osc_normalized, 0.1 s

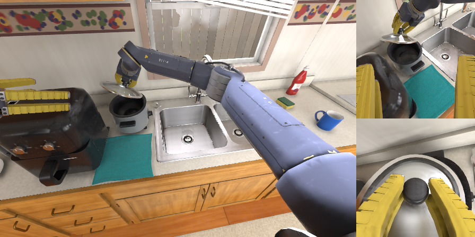R 822 101 270, 62 31 -72, -13 -87 -48, 34. L 493 239 427, 73 -53 -44, -60 -80 -3, 110. Camera 101 -18 640, 71 -16 -68, -21 -98 0

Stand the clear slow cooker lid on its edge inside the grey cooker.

[0.002, -0.005, 0.016, 0.075, 0.059, -0.071, 0.99, 0.000, 0.000, 0.000, 0.000, 0.000, 0.000, -1.00]
